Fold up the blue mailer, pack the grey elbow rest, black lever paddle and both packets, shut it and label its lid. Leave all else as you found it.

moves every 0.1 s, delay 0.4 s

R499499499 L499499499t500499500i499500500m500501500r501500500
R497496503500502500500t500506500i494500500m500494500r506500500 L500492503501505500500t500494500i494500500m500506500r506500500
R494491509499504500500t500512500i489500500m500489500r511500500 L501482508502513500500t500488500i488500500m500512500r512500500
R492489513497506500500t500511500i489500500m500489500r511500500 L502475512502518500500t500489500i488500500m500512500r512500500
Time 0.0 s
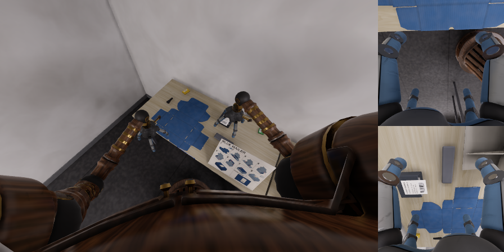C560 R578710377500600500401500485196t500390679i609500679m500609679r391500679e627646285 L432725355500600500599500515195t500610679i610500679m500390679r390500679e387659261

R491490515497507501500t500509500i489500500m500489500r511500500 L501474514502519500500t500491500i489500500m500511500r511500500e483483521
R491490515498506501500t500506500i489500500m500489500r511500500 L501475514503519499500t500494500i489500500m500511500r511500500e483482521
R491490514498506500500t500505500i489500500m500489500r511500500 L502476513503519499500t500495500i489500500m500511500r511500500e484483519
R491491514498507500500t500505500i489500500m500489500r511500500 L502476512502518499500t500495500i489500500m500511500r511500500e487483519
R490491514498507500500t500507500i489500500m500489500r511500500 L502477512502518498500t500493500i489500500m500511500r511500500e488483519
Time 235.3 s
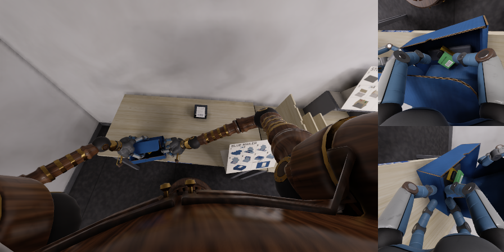C560 R456732335423563509463444574030t500473678i526500678m506523677r473500679e596630337 L413719329538589524428545446114t500549677i545500676m480415675r428481675e337609233

Rm481507501 L501506496
Lt500499499i501500500m515525498r512509499
Rm482508502 Lt500501500i503500501m515522499r510509500
Rm492503501 Li503499501m514521499r508509500
Rm509498500 Lt500499500i499498500m512522498r509509499
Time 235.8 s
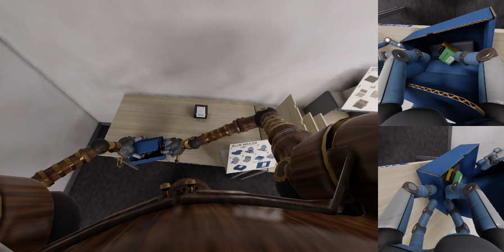C560 R456731333423563508462444574033t500472679i527500679m500525678r473500679e597630337 L413716330539587529432549446107t500554678i548500677m485427678r434491678e339611228

R501500499m514496499 Lt500495500i493498499m512526498r512509499
R501500500m513496499 L500506499495505503500t500493499i490498498m512528497r515510498
R501500501m510498500 L500504505495507503500t500494499i492498498
R500500502m508499500 L500504510495510503500t500498500i499498500m512525498r512510499
R501500504m505500500 L501505513495511503500t500502500i505498501m511522498r509509499
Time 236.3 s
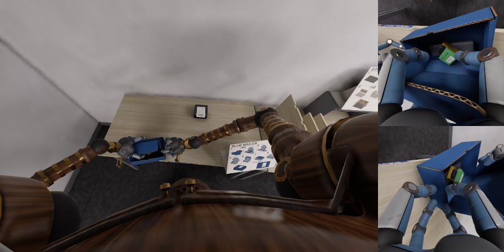C560 R456732334423563509463445574037t500472679i528500679m488529679r473500679e597630336 L413716329540587529431549446108t500555678i551501677m487427679r435491678e339610228

R501500504m505501501 L501505514495510503500t500503501i507498502m511519499r506508500
R502500504m504501501 L502505514495510504500t500503501i506498502m510516499r503508500
R501500503m503502501 L503505514495510504500i502499501m509516499r503508500
R501499503i496500499m503503502 L503506514496509503500t500497500i494499499m508520499r506508500
R501499503 L503506513496509503500t500495499i491499498m508521498r508508499
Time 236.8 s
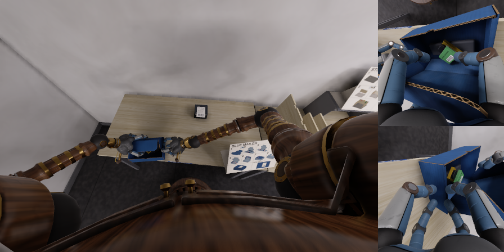C560 R456732336423563509463444575034t500472679i528500679m499526678r473500679e597630337 L413716335543587524426549454106t500554677i550501677m489429679r436493678e337607236

R501500503i494499497m502505503 L503506513496509504500i494499499m510524498r510507499
R501500503i495499498m500504502 L504506511496508504500t500498499i499499500m510522498r508507499
Ri495499498m498501500 L503507506t500501500i502499501m510519499r505507500
Ri496498498 Lt500503501i504498501m510517499r502507500
Ri496498498m498500499 Li503498501m509516500
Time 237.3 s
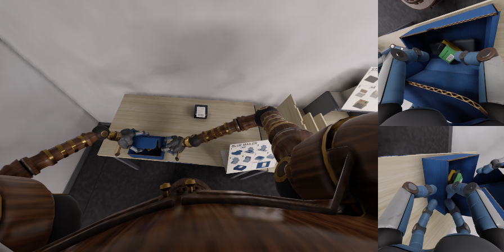C560 R457731338423563509463444574035t500472679i529501680m503526679r473500679e597629337 L413716342546587517420549465106t500554678i550501677m490429679r438493678e337606248

Lt500500501i499498500m509518499r503507500
Rm499500500 Lt500496499i494498499m509521498r506507500
R502501495500501502500 Lt500498499i496499499m504512499r504504500
R502499487500503508500e519527466 Lt500501500i501500500m500501500r500501500
R501498481501504512500i497497499m500499500e525538449 Lm500499500r499500500
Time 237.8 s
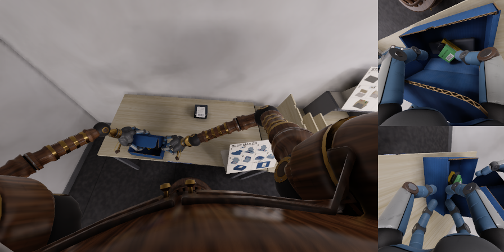C560 R457731339423563509463444575036t500472679i527501679m500528679r473500679e597629338 L413716345547587515419549468109t500557678i555502678m491429679r438493678e338606253

R497500481i501500501e514531458 Lt500503501i504500501m501499501r498501501
R495505484501501503500i503501501e501519476 L504503499t500503500i503499500m502499500r498502500
R497509491500500501500i503501501e496511488 L502500500t500504500i504500500m502499501r497503500
R499511497i502500501e496508493 L501498501t500512500i513499500m505494500r491505500
R501507500e497504497 L502496501t500520500i522498501m506487501r484506501
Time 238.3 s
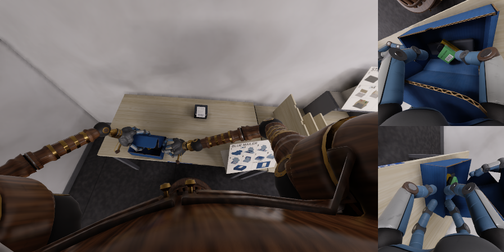C560 R456731333417554513473441576036t500472679i524499677m500528679r473500679e604638325 L413717344546588514418548468112t500557678i556502678m489426678r437490677e337606253

R502505499e497501501 L502494500t500526499i527498500m507480499r481507501
Ri498495499m496497499 L502493500t500528498i521499500m509478499r482505501
Ri497494499m495497499 L502490501t500528497i516500500m505483499r484503500e498492505
Ri496493499m494496499 L502476502t500526496i514500500m503486500r484501500e495485504
Rm493495498 L502462503t500520496i511500500e492478502
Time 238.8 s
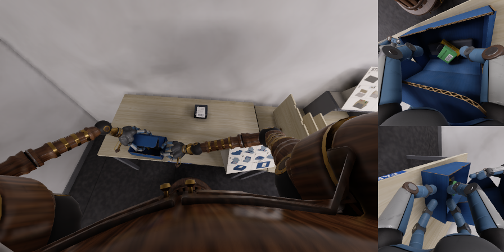C560 R455734330416552513474440575038t500472679i530503679m504529679r473500679e604645317 L413716344544589512417546468139t500575679i573501679m494416679r425496679e337605255

Ri496492499 L503456503t500511498m500497501e492475503
Ri495491499m492494498 L503458503498499501500t500492503m500502500e494474508
L504464505492497503500t500485505m500504500e498474523
Ri495491499m492494498 L505471507487496504500t500486504m500504500e502474537
Ri496490499m492493498 L506478508484496505500t500493502m500504500
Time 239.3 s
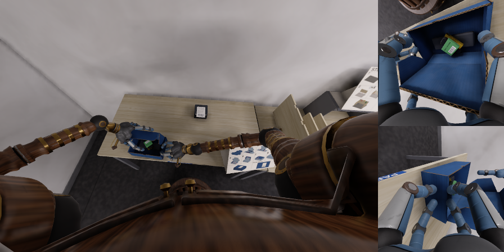C560 R455733330416552513474440575038t500472679i529503679m503530679r473500679e604645316 L414703346544589511417545468195t500615674i598500679m500391678r401500679e335598256

L506483508483495506500m500504500
Ri496489499m492493498 L506485507483495506500m500504500
Ri495489498m491493497 L505485507484495506500
Rm491493497 L505486507484495506500
Ri495489498 L505486507483495506500
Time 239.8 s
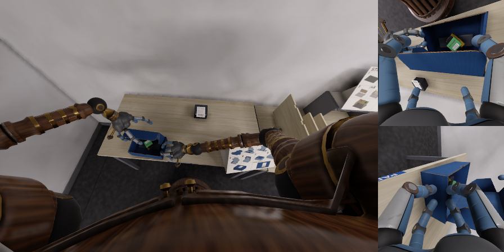C560 R455733330415552513474440575037t500472679i528502679m502529679r473500679e604645316 L415687349537593495417531454184t500601679i599500679m500397679r400500679e334583270

Rm491492497 L505486506483495506500e521489540
Ri495488498m490492497 L505487506485496506500
L503492504491498504500
L502497500
Ri495488498
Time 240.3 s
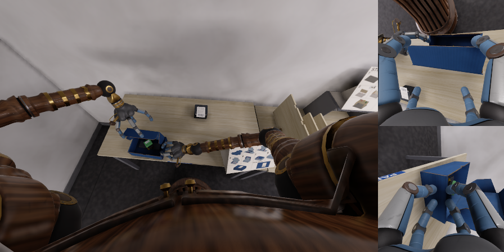C560 R455733330415552513474439575037t500472679i528502679m501528679r473500679e604645316 L418678352528590467421502439180t500600679i599500679m500401679r400500679e344574295

hold
Rm489492496
Ri495487497
L501501501
hold
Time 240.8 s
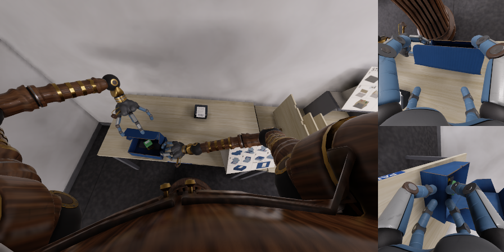C560 R454733329415552513474439575036t500472679i528501679m501528679r473500679e604645316 L418676352525588460422494437180t500600679i599500679m500401679r400500679e348573300

hold
Ri495487498 L501500499i499500500
Rm489492496 L500502499t500495500i494500500m500506500r505500500
L500503499501499499500t500489500i488500500m500511500r511500500
L500504499t500489500i488500500m500511500r511500500
Rm488492496 L501504499t500492500i488500500m500512500r511500500
